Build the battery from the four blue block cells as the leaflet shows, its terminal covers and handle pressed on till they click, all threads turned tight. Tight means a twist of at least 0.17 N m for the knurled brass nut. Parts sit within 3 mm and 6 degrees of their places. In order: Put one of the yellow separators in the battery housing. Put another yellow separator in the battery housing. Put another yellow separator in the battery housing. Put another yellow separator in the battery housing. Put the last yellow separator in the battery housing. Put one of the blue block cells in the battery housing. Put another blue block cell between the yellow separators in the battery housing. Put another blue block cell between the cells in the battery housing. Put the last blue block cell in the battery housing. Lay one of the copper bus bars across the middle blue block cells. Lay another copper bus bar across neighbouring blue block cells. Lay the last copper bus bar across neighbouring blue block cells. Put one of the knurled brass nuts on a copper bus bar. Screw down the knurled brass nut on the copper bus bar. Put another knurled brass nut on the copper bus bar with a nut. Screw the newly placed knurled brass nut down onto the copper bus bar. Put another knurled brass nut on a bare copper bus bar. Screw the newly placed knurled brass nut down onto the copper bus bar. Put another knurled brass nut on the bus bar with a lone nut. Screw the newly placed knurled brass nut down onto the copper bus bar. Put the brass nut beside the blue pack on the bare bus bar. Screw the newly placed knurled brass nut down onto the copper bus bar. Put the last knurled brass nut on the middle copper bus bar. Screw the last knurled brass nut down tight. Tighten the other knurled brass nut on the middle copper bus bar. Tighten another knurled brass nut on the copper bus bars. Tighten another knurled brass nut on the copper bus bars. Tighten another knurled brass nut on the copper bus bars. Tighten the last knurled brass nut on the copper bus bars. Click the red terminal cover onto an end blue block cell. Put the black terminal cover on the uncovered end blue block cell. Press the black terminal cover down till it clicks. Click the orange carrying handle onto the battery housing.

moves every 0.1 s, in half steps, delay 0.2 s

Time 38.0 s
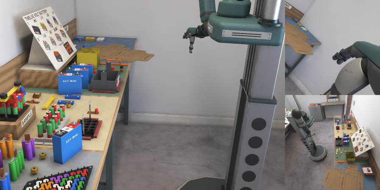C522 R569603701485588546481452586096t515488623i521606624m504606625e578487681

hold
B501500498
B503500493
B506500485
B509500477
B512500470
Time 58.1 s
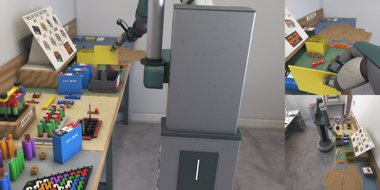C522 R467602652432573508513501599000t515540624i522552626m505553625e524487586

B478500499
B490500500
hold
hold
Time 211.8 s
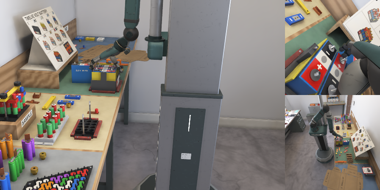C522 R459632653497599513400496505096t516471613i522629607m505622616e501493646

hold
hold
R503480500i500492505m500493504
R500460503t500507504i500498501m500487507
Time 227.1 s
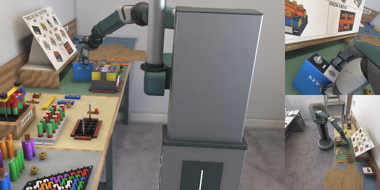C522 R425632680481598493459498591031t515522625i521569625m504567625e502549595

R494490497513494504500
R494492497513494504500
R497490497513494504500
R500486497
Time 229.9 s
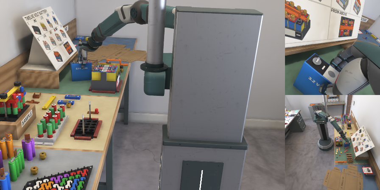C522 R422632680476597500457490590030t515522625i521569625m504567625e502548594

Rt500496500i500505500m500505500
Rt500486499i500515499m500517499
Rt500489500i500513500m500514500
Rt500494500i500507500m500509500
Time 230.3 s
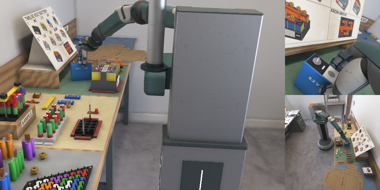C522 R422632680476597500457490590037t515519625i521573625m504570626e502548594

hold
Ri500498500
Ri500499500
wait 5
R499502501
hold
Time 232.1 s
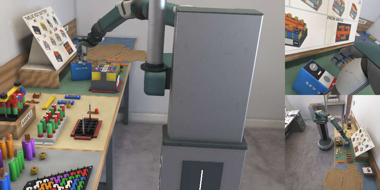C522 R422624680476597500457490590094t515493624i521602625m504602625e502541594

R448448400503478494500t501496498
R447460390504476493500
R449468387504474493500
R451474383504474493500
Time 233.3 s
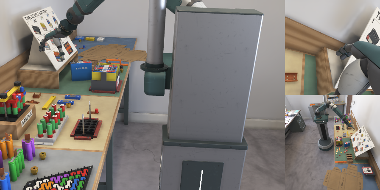C522 R398603616488599502418489556096t515475616i521619616m504620617e494506565

R494500369505470494500
R498500367507470496500
R502498368507470496500
R508500371507470496500
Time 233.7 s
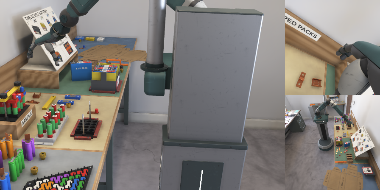C522 R396603590492600504408491537096t515475616i521619616m504620617e494500554

R514502371507468496500
R519502371507468496500
R525508370507468496500
R531518373508468497500
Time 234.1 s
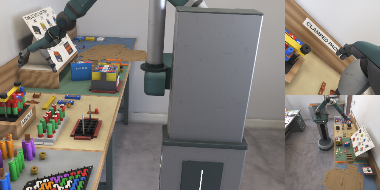C522 R398603564493599509401492515096t515475616i521619616m504620617e495494543

R537528378508468497500
R541536382508468497500
R542538394507470498500
R538536410507476498500
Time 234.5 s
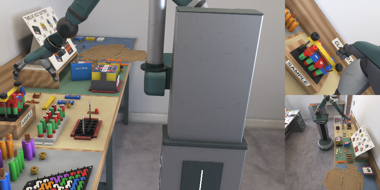C522 R403606541493599513400494494096t515475616i521619616m504620617e496491533

R532530431504480498500
R525522450504486498500
R513512471
R505504488500498500500
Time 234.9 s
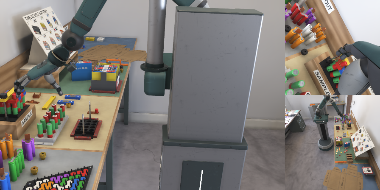C522 R412613521491598517404496473096t515475616i521619616m504620617e496492525

hold
hold
B502500500
B506500500
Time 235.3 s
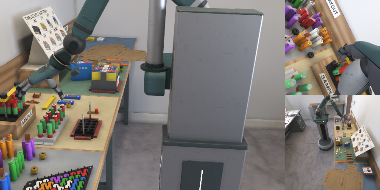C522 R414616517490598517405496469096t515475616i521619616m504620617e496492524

R500500500 B513500500
B521500500
B528500500
B534500501
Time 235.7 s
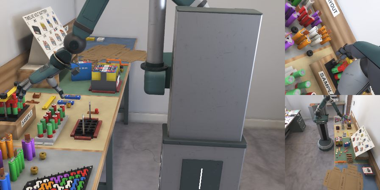C522 R414616520490598517405496469096t515475616i521619616m504620617e496492526

B540500501
B547500501
B553500500
B558500500
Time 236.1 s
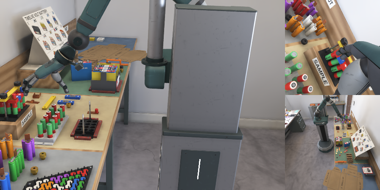C522 R415616532490598517405496469096t515475616i521619616m504620617e496492540

B562500500
B566500501
B569500501
B571500501
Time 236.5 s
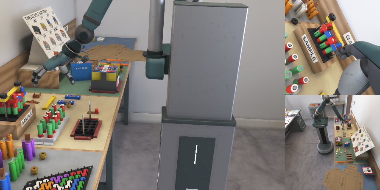C522 R416616559490598517405496469096t515475616i521619616m504620617e498492563

B573500501
B575500501
B575500501
B576500500
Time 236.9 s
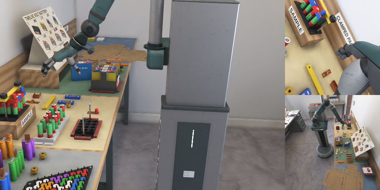C522 R418616589490598517405496468096t515475616i521619616m504620617e499492593

B574500500
B572500500
B570500501
B568500501
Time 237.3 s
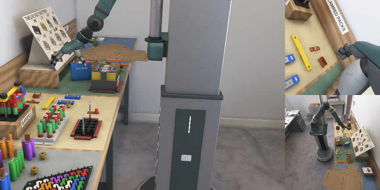C522 R419616621490598517405496468096t515475616i521619616m504620617e501492625

B564500501
B559500501
B554500501
B549500500
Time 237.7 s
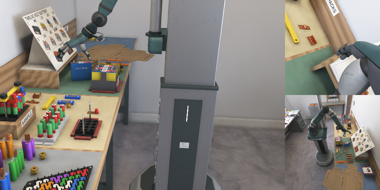C522 R421616648490598517405496468096t515475616i521619616m504620617e502492653

B544500500
B538500500
B531500500
B524500500
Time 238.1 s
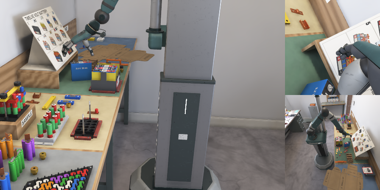C522 R421616668490598517405496468096t515475616i521619616m504620617e503492674

B517500500
B510500500
hold
hold
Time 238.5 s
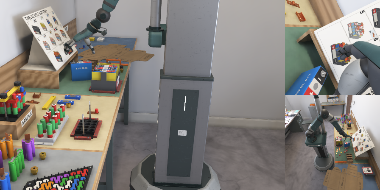C522 R422616677490598517405496468096t515475616i521619616m504620617e503492685

hold
hold
hold
hold
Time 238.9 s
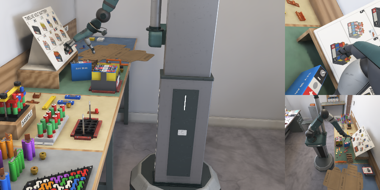C522 R422616677490598517405496468096t515475616i521619616m504620617e503492686

hold
R502514504
R505528510
R506538511
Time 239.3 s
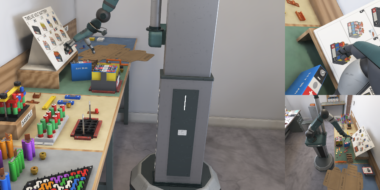C522 R422616678490598517405496468096t515475616i521619616m504620617e503492686

R507538510
R504524507500500500500
R502510504
hold
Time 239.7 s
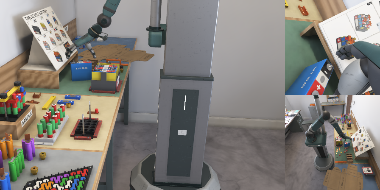C522 R423623680490598518405497468096t515475616i521619616m504620617e500496686

hold
R501512501500500500500
R503524500
R501532499
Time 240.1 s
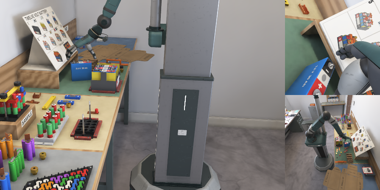C522 R423624680490598518405496469096t515475616i521619616m504620617e499497686

R501532499
R500528500
R501524501
R501514501
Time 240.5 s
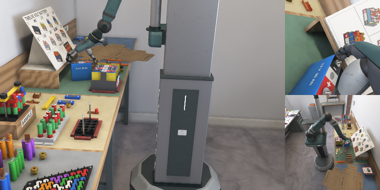C522 R423631680491598518405497469096t515475616i521619616m504620617e496501686

hold
R500500500
hold
Rt500502501i500494504m500495503
Rt500505503
Rt500505503i500498501m500495503
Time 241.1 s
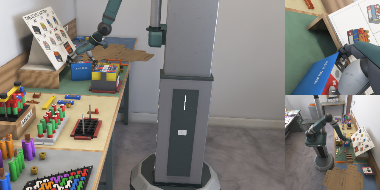C522 R423633680491598518405497469096t515475616i521619616m504620617e494503686

Rm500496503
Rt500503501i500500499m500496503
Rm500496503
Rt500502501m500499500
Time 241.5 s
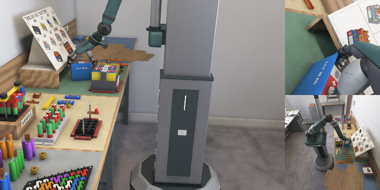C522 R423633680490598518405496469096t515479619i521617618m504614621e494503686

Ri500501500m500500499
Rt500501501
Rt500504503
hold
Rt500506502
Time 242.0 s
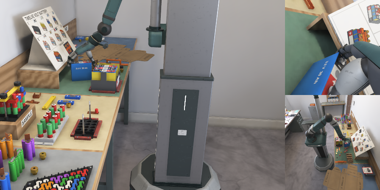C522 R423633680491598518405497469096t515482620i521619617m504613621e494503686

Rt501519504i500487505m500493502
Rt501536505i499476508m500486503
Rt501548501i499467508m500480503
Rm500480502
hold
